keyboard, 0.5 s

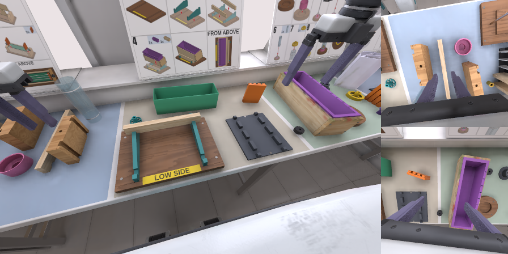R 383 236 400, 0 100 0, 100 0 9, 128. L -443 295 261, 0 100 0, -97 0 -24, 43. Base. Head -13 50. Camera 379, 0 77 64, 100 0 0

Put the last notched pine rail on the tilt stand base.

L> f10 s1
